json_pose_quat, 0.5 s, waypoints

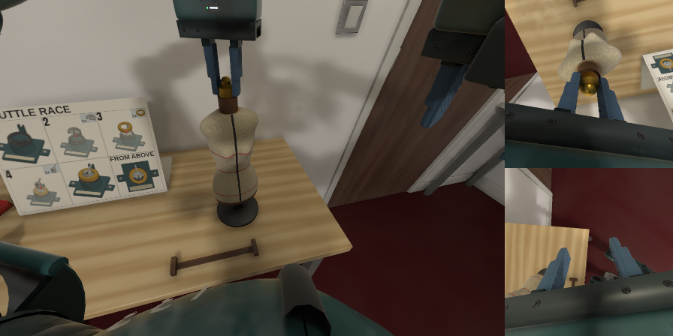R 307 -163 390, 28 -31 -91, -75 -66 0, 57. L 429 127 367, 1 1 -100, 2 100 1, 25. Base. Head 11 43. Camera 110 16 484, 72 14 -68, 20 -98 0
{"right": {"position": [0.307, -0.163, 0.390], "rotation": [0.087, 0.891, -0.401, 0.196], "gripper": 0.057}, "left": {"position": [0.429, 0.127, 0.367], "rotation": [0.007, 0.008, 1.000, 0.003], "gripper": 0.025}, "base": [0.000, 0.000, 0.000], "head": [0.199, 0.750]}

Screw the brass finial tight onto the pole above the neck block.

{"right": {"position": [0.308, -0.163, 0.390]}, "left": {"position": [0.428, 0.127, 0.369], "rotation": [0.002, 0.012, 1.000, 0.010], "gripper": 0.047}}
